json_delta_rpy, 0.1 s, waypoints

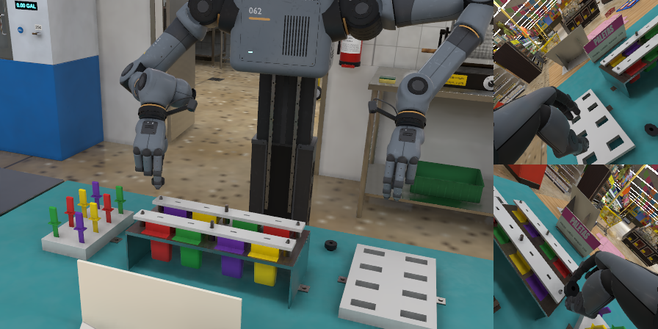R 538 -190 174, -1 0 -100, 98 22 -1, 13, tips 17 26 123, 25 65 125, 6 45 64, -14 43 56. L 460 336 197, 1 1 -100, -100 7 -1, 44, tips 17 -17 124, 26 -77 125, 6 -77 125, -13 -40 67. Base. Camera 1538 260 622, -91 -22 -35, -25 97 4

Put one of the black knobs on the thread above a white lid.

{"right": {"position": {"x": 12.7, "y": 28.2, "z": 4.0}, "rotation": {"roll": 0.4, "pitch": -0.3, "yaw": -2.5}, "grip": 0.00, "thumb": {"thumb_x": 2.2, "thumb_y": 12.1, "thumb_z": -3.3}, "index": {"index_x": -1.0, "index_y": -11.6, "index_z": -4.1}, "middle": {"middle_x": 0.0, "middle_y": 0.1, "middle_z": 0.0}, "ring": {"ring_x": 0.1, "ring_y": 0.0, "ring_z": -0.1}}, "left": {"position": {"x": -0.3, "y": 0.0, "z": -0.9}, "rotation": {"roll": -0.5, "pitch": 0.2, "yaw": 0.0}, "thumb": {"thumb_x": 0.1, "thumb_y": -0.1, "thumb_z": 0.0}, "index": {"index_x": 0.1, "index_y": 0.2, "index_z": 0.0}, "middle": {"middle_x": 0.0, "middle_y": -0.3, "middle_z": -0.5}, "ring": {"ring_x": -0.2, "ring_y": -0.1, "ring_z": -0.6}}}
